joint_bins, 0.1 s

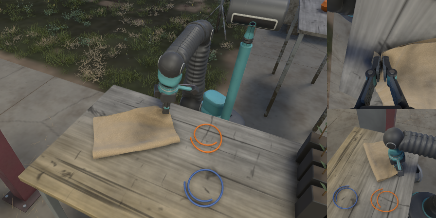R joints -29 -5 93 -6 103 64, 373 142 54, -11 -19 -98, 58 79 -22, 5. Torso joints 155. Camera 823 641 662, -49 -56 -67, -77 64 3

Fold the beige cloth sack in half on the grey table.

128 125 135 129 121 128 0 128
